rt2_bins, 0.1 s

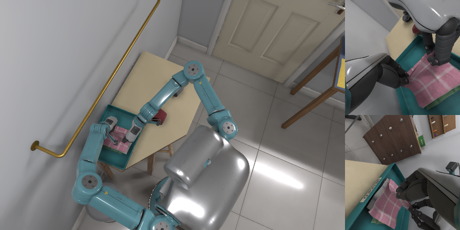R 460 -21 897, 38 11 -92, -16 99 5, 0, tips 14 40 125, 22 52 126, 4 54 125. L 557 -3 897, 8 12 -99, -28 96 9, 0, tips 14 -38 125, 22 -47 125, 4 -49 125. Base. Camera 120 271 2213, 16 -38 -91, -81 -57 10

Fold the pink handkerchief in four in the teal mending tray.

0 129 124 124 130 129 129 255 128 128 128 128 128 128 128 128 128 129 124 124 131 128 129 255 128 128 128 128 128 128 128 128 128 128 128 128
